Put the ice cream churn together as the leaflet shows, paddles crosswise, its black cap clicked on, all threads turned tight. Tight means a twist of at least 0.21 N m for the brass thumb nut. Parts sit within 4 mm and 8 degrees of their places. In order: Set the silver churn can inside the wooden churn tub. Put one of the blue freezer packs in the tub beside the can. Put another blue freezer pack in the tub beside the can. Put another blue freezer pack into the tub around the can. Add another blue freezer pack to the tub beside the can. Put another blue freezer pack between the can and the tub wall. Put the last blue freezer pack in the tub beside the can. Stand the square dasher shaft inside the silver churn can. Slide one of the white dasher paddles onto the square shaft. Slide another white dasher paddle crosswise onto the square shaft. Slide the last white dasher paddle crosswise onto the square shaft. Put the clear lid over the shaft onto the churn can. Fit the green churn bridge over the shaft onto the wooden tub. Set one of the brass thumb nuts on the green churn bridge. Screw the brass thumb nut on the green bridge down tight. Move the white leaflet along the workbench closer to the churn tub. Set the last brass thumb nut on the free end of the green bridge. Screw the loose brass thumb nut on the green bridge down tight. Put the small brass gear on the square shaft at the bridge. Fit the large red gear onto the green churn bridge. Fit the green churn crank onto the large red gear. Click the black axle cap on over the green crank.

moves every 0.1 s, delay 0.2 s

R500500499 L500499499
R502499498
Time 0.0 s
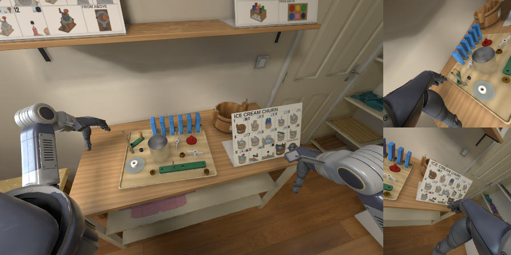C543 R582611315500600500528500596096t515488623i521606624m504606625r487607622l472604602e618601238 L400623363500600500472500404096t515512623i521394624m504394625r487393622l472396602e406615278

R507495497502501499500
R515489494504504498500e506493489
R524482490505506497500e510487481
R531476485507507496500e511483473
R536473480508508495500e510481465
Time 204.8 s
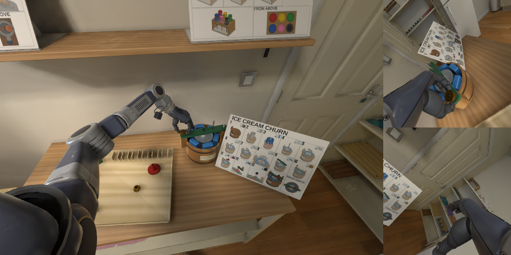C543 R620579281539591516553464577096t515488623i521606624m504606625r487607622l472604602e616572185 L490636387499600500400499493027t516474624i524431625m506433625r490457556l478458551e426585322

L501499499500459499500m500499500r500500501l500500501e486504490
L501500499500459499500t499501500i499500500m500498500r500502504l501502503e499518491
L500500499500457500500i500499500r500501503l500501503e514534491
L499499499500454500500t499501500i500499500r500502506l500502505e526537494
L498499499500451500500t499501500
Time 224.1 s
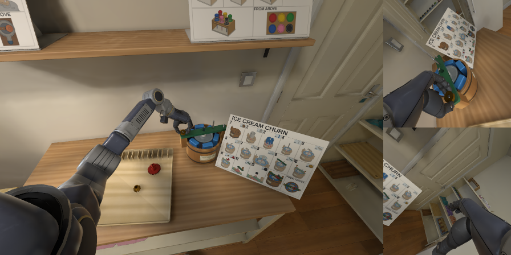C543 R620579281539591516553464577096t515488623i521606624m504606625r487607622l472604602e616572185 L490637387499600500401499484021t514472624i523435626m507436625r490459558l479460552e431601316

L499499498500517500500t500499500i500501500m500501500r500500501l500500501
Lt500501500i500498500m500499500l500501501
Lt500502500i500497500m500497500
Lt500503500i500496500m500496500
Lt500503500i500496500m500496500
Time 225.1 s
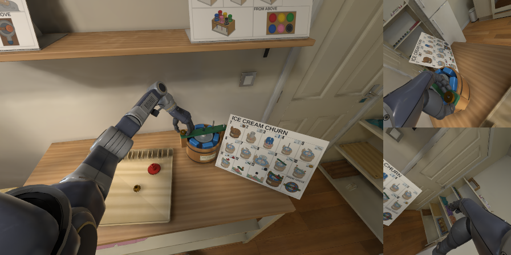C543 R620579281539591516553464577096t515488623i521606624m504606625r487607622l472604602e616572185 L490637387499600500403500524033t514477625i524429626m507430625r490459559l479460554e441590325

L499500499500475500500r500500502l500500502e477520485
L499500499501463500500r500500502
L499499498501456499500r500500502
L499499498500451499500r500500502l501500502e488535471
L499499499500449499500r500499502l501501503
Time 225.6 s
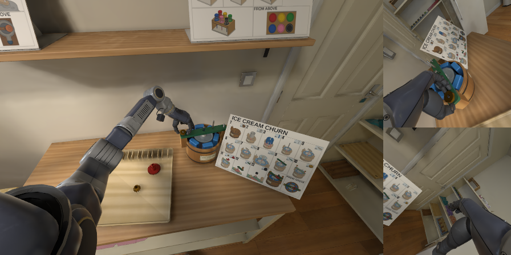C543 R620579281539591516553464577096t515488623i521606624m504606625r487607622l472604602e616572185 L490637387499600500402499483033t514477625i524429626m507430625r490461563l478460557e433597319

L500499500500450500500l500500502
L501499499500450500500l500500501
L500499499500449500500
L500500499500448501500
L500500499500446501500
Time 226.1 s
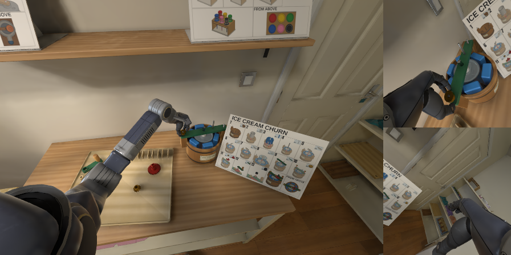C543 R620579281539591516553464577096t515488623i521606624m504606625r487607622l472604602e616572185 L490637387501600500458500409033t514477625i524429626m507430625r490460566l478461560e431612307

L499500499500444501500t501495500i500506500m500504500e534492517
L499500500500443501500t501494500m500505500
L499499499500447501500i500507500m500505500
L500499498500467501500t500499500i500507500m500505500
L500499499499492501500i500502499m500505500
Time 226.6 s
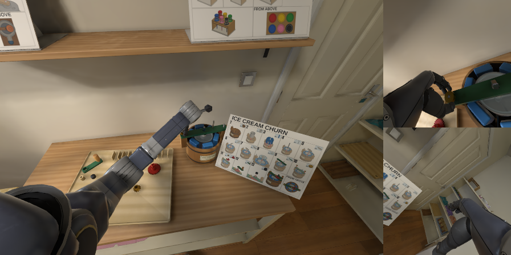C543 R620579281539591516553464577096t515488623i521606624m504606625r487607622l472604602e616572186 L490637387501600501557500418025t514474625i524434626m507434625r490460566l479461560e447611313

L499499499499522501500t501495499i499503499m500501500e482504496
L499500498499546500500t502490497i499505498m500502498r500499499l500500499
L499500498499556500500t501485496i499508498m500504497r500500497l501500497
L499500498500557500500
L500500499500555500500t500487497i499510497m499505498r500500497l501500497e468501489
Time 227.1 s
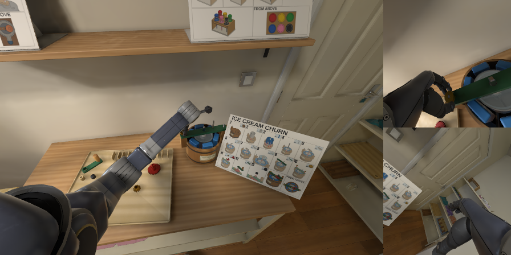C543 R620579281539591516553464577096t515488623i521606624m504606625r487607622l472604602e616572185 L490637387500600500533500406022t515473624i524435626m507436625r490460565l479461559e446611312

L500500499500553500500r500500497l500500498
L500499498500552499500l500500498
L499500498499551499500r500500497l500500498
L499500498499552500500
L499499498499552500500r499499497l500499498
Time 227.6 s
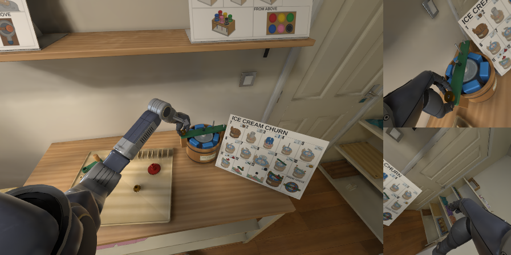C543 R620579281539591516553464577096t515488623i521606624m504606625r487607622l472604602e616572185 L490637387499600500436500423021t514472624i525436626m506436625r491460561l479461555e430611307

L500499498499550499500
L499499498499547499500
L499500498499543500500t502487497r500499499l500499498
L499499498500529500500
L499499497500512499500t503488497i498509498r500499499
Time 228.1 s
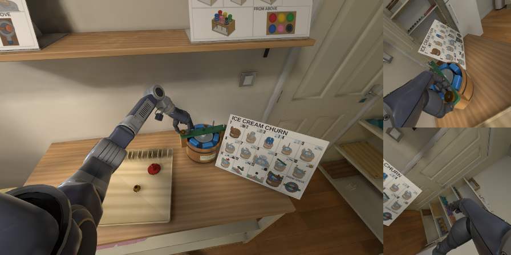C543 R620579281539591516553464577096t515488623i521606624m504606625r487607622l472604602e616572185 L490637387499600500400499506021t513472624i525436626m506436625r490459557l478459553e435597320

L499499497t502491498i498507498m501503499r500499499
Lt502489497
L499499498t502489498i499507498
Lt501495499i500503499m500502499
Lt500501500i501500500m499500500
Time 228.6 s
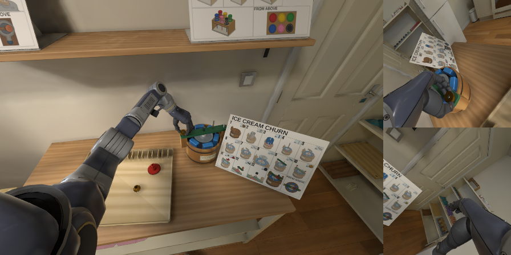C543 R620579281539591516553464577096t515488623i521606624m504606625r487607622l472604602e616572185 L490637386500600500403500524022t513473624i524436626m506436625r490458556l478459551e441591324

Lt500502500i500498500m499498500
Lt500503500i500497500m500497500
Lt501503500i499496500m500496500
Lt501503500i500494500m500495500r500501502l500501502
Lt501501500i500496500m500497500r500502506l501502505
Lt501500500l500501504
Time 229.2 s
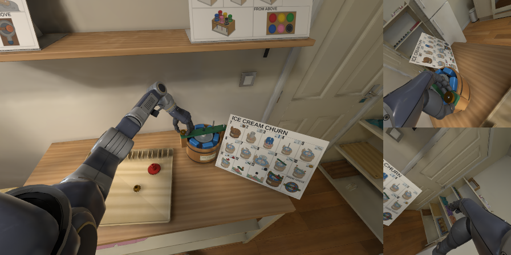C543 R620579281539591516553464577096t515488623i521606624m504606625r487607622l472604602e616572185 L490637387500600500403500524030t513477624i524432626m506432625r490458556l478459551e441591325

hold
Lr500500502l500500502
L499499499500487500500t501500500r500500502
L499499499500469501500r500500502e473525481
L499500498500458500500r500500502l500500502
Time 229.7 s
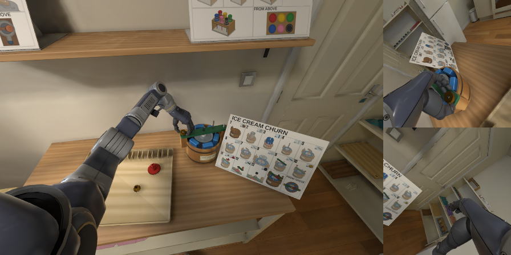C543 R620579281539591516553464577096t515488623i521606624m504606625r487607622l472604602e616572185 L490637387500600500402500521033t514477624i524429626m506430625r490460563l478460556e441591325

L499499498501453499500r500500502
L499499499501450500500r500500502
L500499499500450500500l501500501
L501499499500450499500
L501499499500450499500
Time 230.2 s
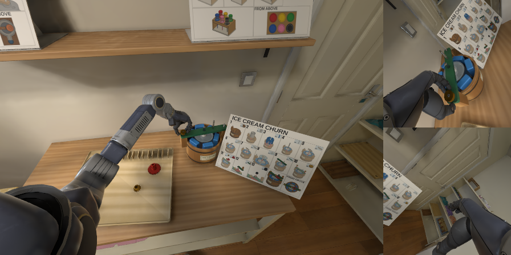C543 R620579281539591516553464577096t515488623i521606624m504606625r487607622l472604602e616572185 L490637387499600500420499440033t515477624i524429626m506430625r490460566l478460558e429606312

L500500499500449500500
L499500499500447501500e524501507
L499500499500445501500
L499500500500443501500t500495500i500506500m500504501
L500500499499443501500e543484522
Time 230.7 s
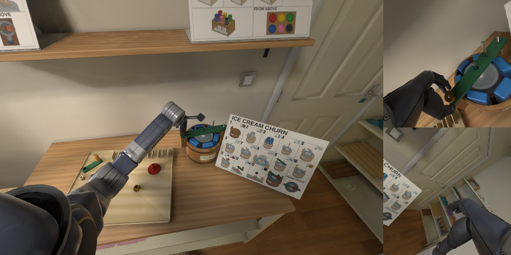C543 R620579281539591516553464577096t515488623i521606624m504606625r487607622l472604602e616572186 L490637387501600500505500400033t515477624i524429626m506430625r490460566l479460559e436613308

L500499498500454501500t500495500i500507500m500505500
L499498498500476501500t501500500i500507500m500506500
L499499499499504501500i499502500m500506500
L498500499499533500500t500496499i499503499m500501499
L499500498499551500500t500490498i499504498m500502498r500500498l500500499e460514483
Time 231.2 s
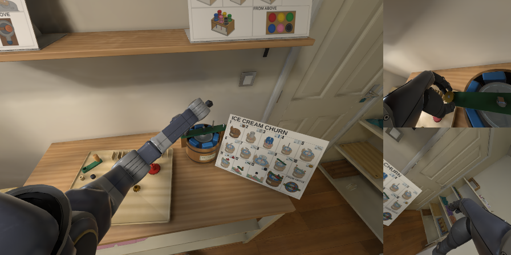C543 R620579281539591516553464577096t515488623i521606624m504606625r487607622l472604602e615572185 L490637387500600501570501429024t515475625i525436626m506435626r490460566l479460559e452607316

L499500497500557500500t499485497i499507498m500503498r500500497l500500497
L500500498500557500500t500486496i499509497m500504498r500500497
L500500499500554500500t500488497m500505498r500500497l501500498e471498491
L500500499499552499500i499510497r500500497l501499498
L500500498499551499500r500500497l501499498
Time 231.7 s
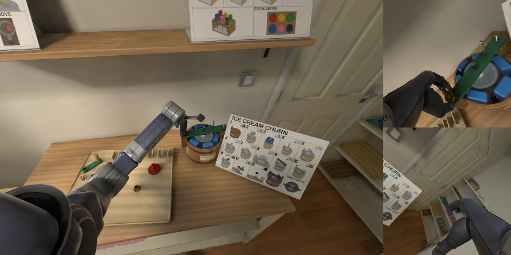C543 R620579281539591516553464577096t515488623i521606624m504606625r487607622l472604602e616572185 L490637387499600500482500402021t515471624i524435626m506436625r490460563l479460556e436613308

L500499498500550499500r500500497l500500498
L500499498500551499500r500500497l500500498
L500500497499552499500
L500499497499549500500t502488497r500499498l500499498
L500499497499546500500
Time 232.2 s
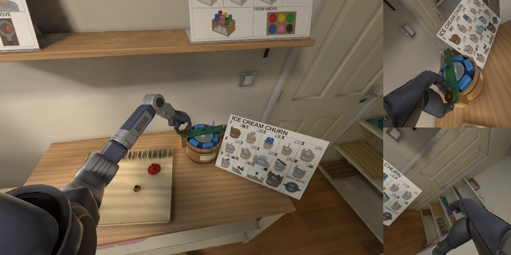C543 R620579281539591516553464577096t515488623i521606624m504606625r487607622l472604602e616572185 L490637387499600500409499459021t514472624i525435626m506436625r491460559l479460553e429606312

L500499497499541499500t502491498i499507498m500504499
L500499497499524499500t501497500i500502500m500501500l500500501
L499499497500508500500t500501500i500499500m500499500r500501501l500501501
Lt500501500i500497500m500497500
L499499497t500502500i500496500m500496500
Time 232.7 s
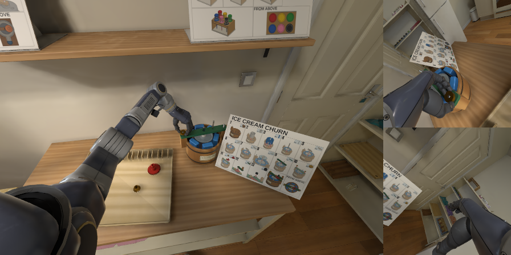C543 R620580281539591516553464577096t515488623i521606624m504606625r487607622l472604602e615572185 L490637387500600500403500524022t514473625i525435626m506436625r491459557l478459552e440590324

Lt500503500i500495500m500496500
Lt501504500m500496500r500500502l500500502
Lt501502500i499498500r500500505l500500503
Lr499499505l500501503
Lt501500500r499500503l500500502
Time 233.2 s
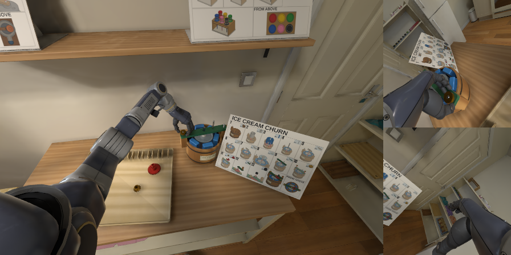C543 R620579281539591516553464577096t515488623i521606624m504606625r487607622l472604602e616572185 L490637386500600500403500524032t514477625i525429626m506430625r491460559l478460554e441590325

L499499499500497500500r500500502l500500502
L499500499500482500500r500500502
L499500499500465500500l500500502e471527479
L498500498500456500500r500500502
L499499498500452499500r500500501e485535471
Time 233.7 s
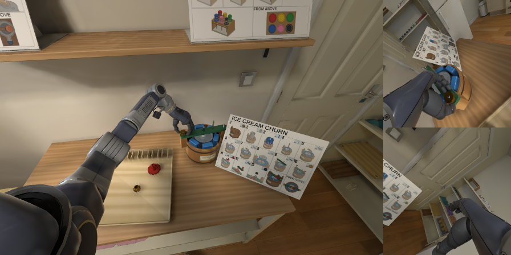C543 R620580281539591516553464577096t515488623i521606624m504606625r487607622l472604602e615572185 L490637387499600500400499505033t515477625i524429626m506429625r490460565l478460557e438593322

L500499499501449499500l501500501
L500499500501448500500l501501501
L500499499500448500500
L500500499500448500500
L500500499500448500500
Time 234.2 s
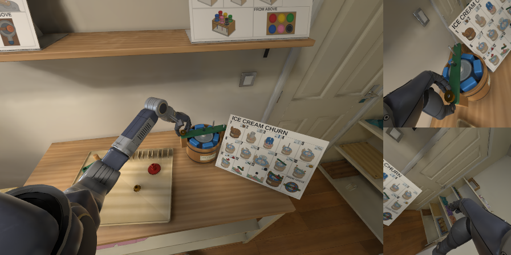C543 R620579281539591516553464577096t515488623i521606624m504606625r487607622l472604602e616572185 L490637387500600500438500422033t515477625i524429626m506429625r490460566l479461559e430610309

L500500499500447501500
L499500500500445501500t500497500i500504500m500502500
L499500500500443501500t500494500i500507500m500505500e539487521
L499499499500444501500i500507500
L499498498500462501500t500495500i500507499m500505500
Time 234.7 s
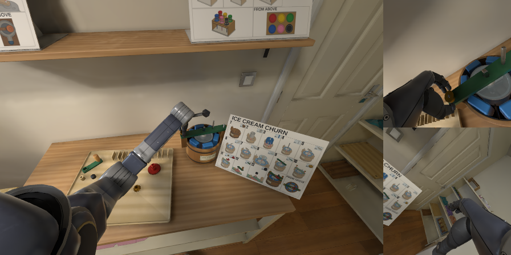C543 R620579281539591516553464577096t515488623i521606624m504606625r487607622l472604602e616572186 L490637387501600500534500406030t515476625i524431626m506430625r490460566l479461559e442614309

L500499498499487501500t501500499i500502499m500505500
L499500499499517501500m500505500
L498500499499542500500t502494499i499504499m500501499e467512487
L499500498499554500500t501488498i499506499m500501499r500499498l500500498
L500500498500557500500t500488498i499507499m500501499r500500497l501500497
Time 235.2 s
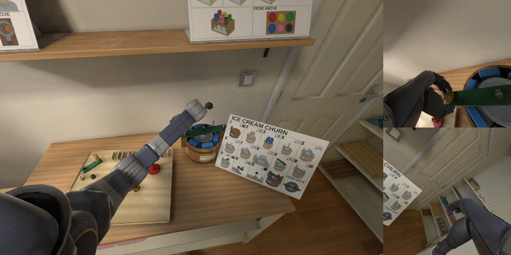C543 R619579281539591516553464577096t515488623i521606624m504606625r487607622l472604602e615572185 L490637387500600500555500417024t515475624i524435625m506436626r490460566l479461559e451610314

L500500498500555500500t500489498i499509498m500503499r500500497e468504487
L500500498500553500500t500489497i499511497m500505498r500500497l501499497
L500500498500552499500t501488497i498512497r500500497
L500500498499552499500r500500497l500500498
L500500498499552500500r500500497l500500498
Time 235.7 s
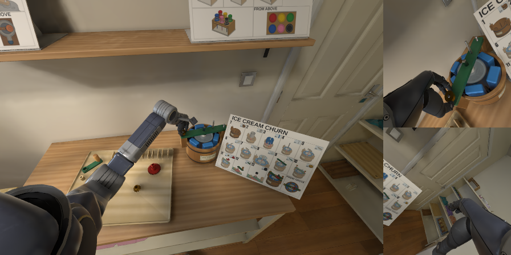C543 R620579281539591516553464577096t515488623i521606624m504606625r487607622l472604602e616572185 L490637387499600500456500410021t513471624i525435626m506436625r490460562l479460555e433613306

L500500497499552500500l500500498
L500500497499551499500r500499497l500499498
L500500497499547499500
L499500497499544500500
L499500497499533500500t503488497i499510497m500505498r499499499l500499499
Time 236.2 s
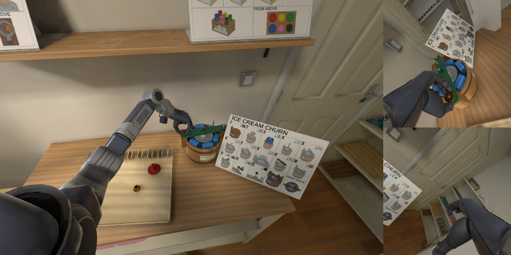C543 R620579281539591516553464577096t515488623i521606624m504606625r487607622l472604602e616572185 L490637387500600501401500486021t513471624i524435626m506436625r490459558l479460552e432602316

L500499497499515500500
hold
L499499497500501500500t504487496r500498499
hold
hold
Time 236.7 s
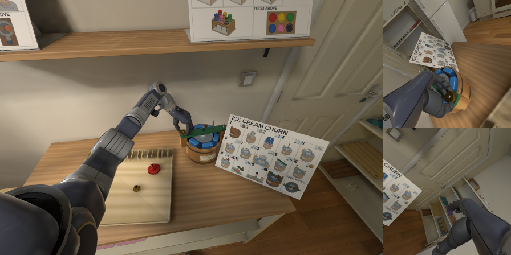C543 R620579281539591516553464577096t515488623i521606624m504606625r487607622l472604602e615572185 L490637387500600500403500524021t512472624i524436626m506436625r490458557l478459551e441591324

Lt502493499i499504499m500502499r500501500
Lt500500501i500499500m500499500
Lt500501500i500498500m500498500
Lt500502500i500497500m500497500
Lt501503500i500496500m500496500
Lt501505500i500494500m500495500r500501502l500501501
Lt502503500r500501506l501503503
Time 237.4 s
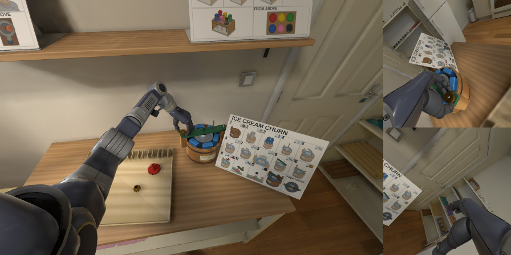C543 R620579281539591516553464577096t515488623i521606624m504606625r487607622l472604602e616572185 L490637386500600500403500525026t512475624i524434626m506434625r490458556l478459551e442591325

L499499499t502501500l501502505
Lt502499500i499500500l500501503
Lr500500502l500500502
L499500499500490500500r500500502l500500502
L499500499500472500500r500500502e476523483
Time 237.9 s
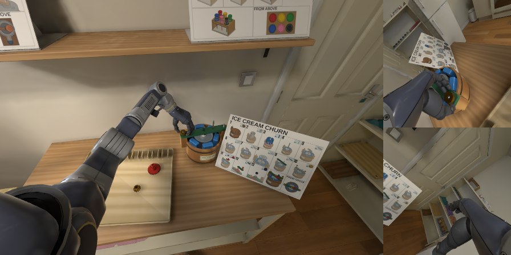C543 R620579281539591516553464577096t515488623i521606624m504606625r487607622l472604602e616572185 L490637386500600500403500524034t514478625i524429626m506429625r490459562l478461555e442591325

L499500499500459500500r500500502l501500502
L499499498500453500500r500500502
L499499498500450500500l500500502
L500499499500449499500
L501499499501449499500r500501501
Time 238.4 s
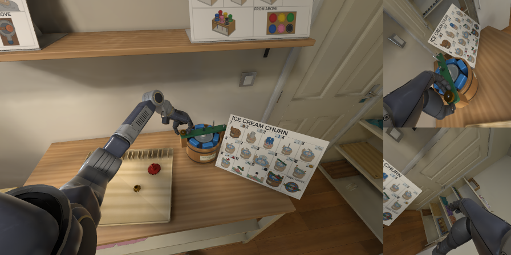C543 R620579281539591516553464577096t515488623i521606624m504606625r487607622l472604602e616572185 L490637387499600500408499460033t515477624i523429626m506429625r490459565l479461558e431603315

L501499499500450500500
L500499500500450500500e514507499
L499500499500449500500
L499500499500449501500
L500500499500449501500
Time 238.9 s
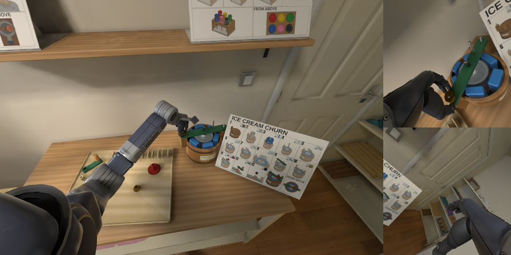C543 R620579281539591516553464577096t515488623i521606624m504606625r487607622l472604602e616572186 L490637387501600500481500402033t515477624i523429626m506429625r490460566l478461559e433613307

L500500499500449501500t500495500i500507500m500504501e536487520
L499500499499449501500
L499499499499455501500t500495500i500507499m500505500
L499499498499475501500t501500500i500507500m500506500
L499499498499499501500i500502500m500506500
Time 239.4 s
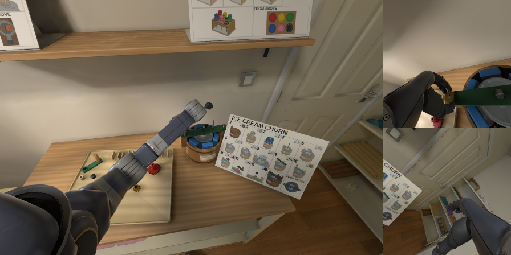C543 R620579281539591516553464577096t515488623i521606624m504606625r487607622l472604602e616572186 L490637387501600501569500428026t514475625i524435626m506433626r490460566l478461559e450609315

L498500498499525500500t501496499i500503499m500501499
L498500498500543500500t501490498i499504498m500501498r500499498l501500499e464514486
L499500498500550500500t500485497i499507498m500503498r500500497l501500497
L500500498500551500500t500485496i499508497m500505498r500500497
L500500499500551500500i499510497m500505498r500500497l501500497
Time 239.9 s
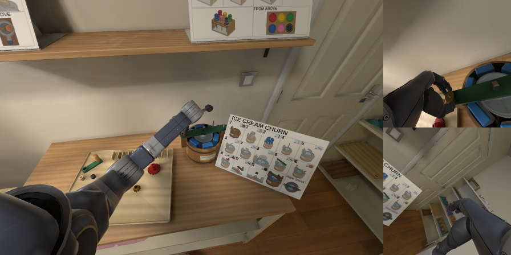C543 R620579281539591516553464577096t515488623i521606624m504606625r487607622l472604602e616572185 L490637387500600500543500410022t516473624i524435626m506436625r490460565l479461559e447610313

L500500499499551499500t500488497i498511497m500506498r500500497l501499497e471499491
L501500498499551499500r500500497
L501500498500551499500r500500497l500500498
L500500497500551499500r500500497l500500498
L500500497499551499500
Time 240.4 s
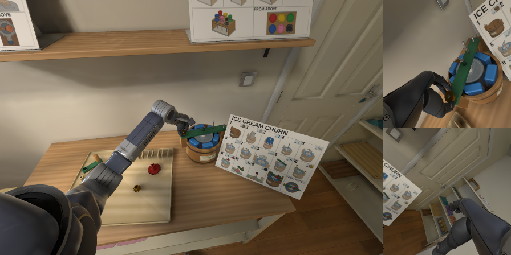C543 R620579281539591516553464577096t515488623i521606624m504606625r487607622l472604602e616572185 L490638387499600500450499413021t514472624i524435626m506436625r490460560l479460554e431612307

L500500497499551500500
L500500497499551500500r500499498l500499499
L500500496499548499500
L499500496499543499500
L499499496499528500500t503488497r499499499l500499499
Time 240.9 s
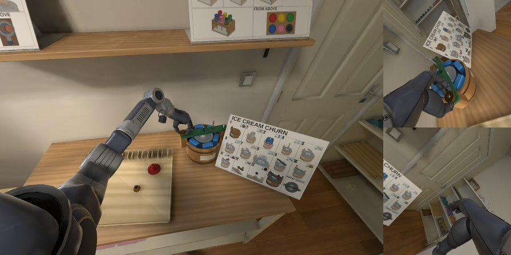C543 R620579281539591516553464577096t515488623i521606624m504606625r487607622l472604602e616572185 L490638387499600501400499491021t513472624i524435626m506436625r491460557l479460552e432600317

L499499496499511500500
hold
Li499509497m500505498r500498499
Lt503489498i499507498m500504499r500499500
Lt501495499i500503499m500502499
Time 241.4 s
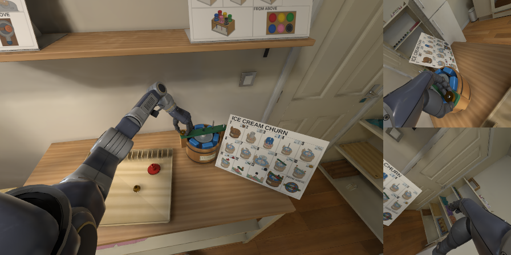C543 R619579281539591516553464577096t515488623i521606624m504606625r487607622l472604602e615572185 L490637387500600501403500524021t513472624i524436626m506437625r490458556l478459551e441591324

Lt500501500i500499500m500499500r500501500
Lt500502500i500498500m500498500r500501500
Lt501503500i500497500m500497500
Lt501504500i500496500m500497500
Lt501504500i500494500m500495500r500501504l500501503
Lt501501500i500496500m500495500
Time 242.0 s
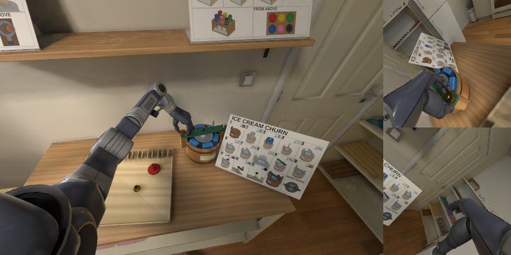C543 R620579281539591516553464577096t515488623i521606624m504606625r487607622l472604602e615572185 L490638386500600500403500524027t513476625i524433626m506433625r490459556l478459551e441591325

Lm500498500r500501507l501502506
Lt501499500l500500504
L499499499500499500500i500501500r500500504l500500503
L499499499500486500500t501500500r500500502l500500502
L499500499500469500500r500500502l501501502e473525481
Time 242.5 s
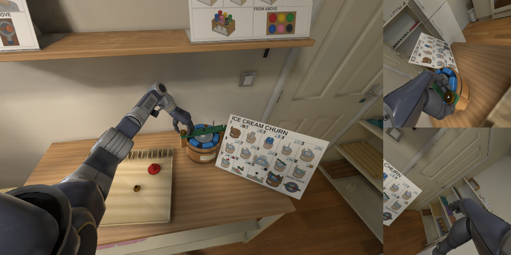C543 R620579281539591516553464577096t515488623i521606624m504606625r487607622l472604602e616572185 L490638386500600500403500524033t514477625i524429626m506429625r490460564l478460557e441591325

L499500498500458500500
L499499498501453500500
L499499499501450499500l500500501
L500499499500451499500
L501499499500451500500
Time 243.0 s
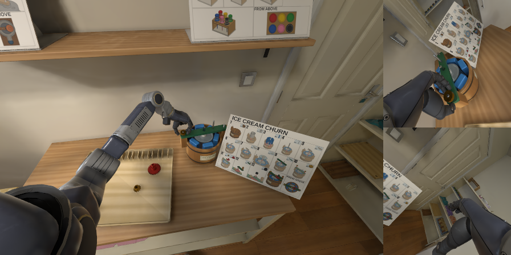C543 R620579281539591516553464577096t515488623i521606624m504606625r487607622l472604602e616572185 L490638386499600500410499457033t515477625i524429626m506429625r490460566l479461559e430603314

L501499500500450500500
L500499499500450500500e515508500
L499500499500449500500
L499500499500449500500
L500500499500449501500e534491517
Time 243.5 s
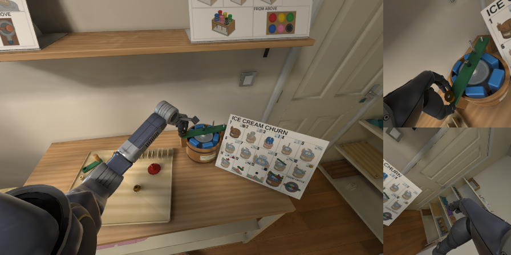C543 R620579281539591516553464577096t515488623i521606624m504606625r487607622l472604602e616572186 L490637387500600500482500402033t515477625i524429626m506429625r490460566l479461560e432612307

L500500499499449501500t500494500i500507499m501504500
L499499499499449501500
L499500498499457501500i500506500m500505500
L499499498500476501500t501500500i499500500m500505500
L498499498499501501500i499499500m500505500
